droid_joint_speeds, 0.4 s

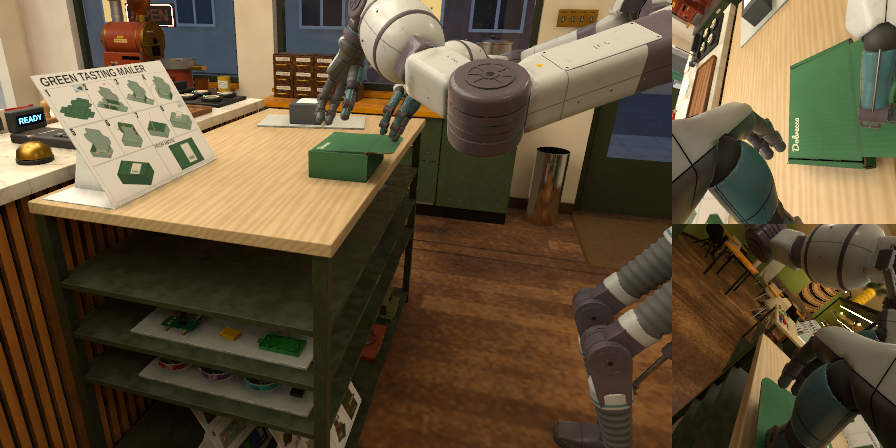R joints 86 46 -67 113 88 -39 -36, 670 19 971, 28 34 -90, 4 93 37, 53, tips 21 20 154, 30 93 155, 6 93 155. L joints 94 37 -58 101 56 -88 -6, 790 138 1027, 12 41 -91, -62 74 25, 97, tips 21 1 153, 30 -116 155, 6 -117 155. Torso joints 448. Base. Camera 446 1262 1240, 27 -88 -39, -96 -29 1

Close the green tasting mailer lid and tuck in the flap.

[0.00, 0.00, 0.00, 0.00, 0.00, 0.00, 0.00, 0.59, -0.001, 0.003, -0.003, 0.000, 0.000, 0.000, 0.000, 0.000, 0.000, 0.14, -0.38, -0.03, -0.66, 0.14, -0.32, 0.24, 0.19, 0.000, 0.000, 0.000, 0.000, 0.000, 0.000, 0.000, 0.000, 0.000, 0.000, 0.000, 0.000, 0.000]
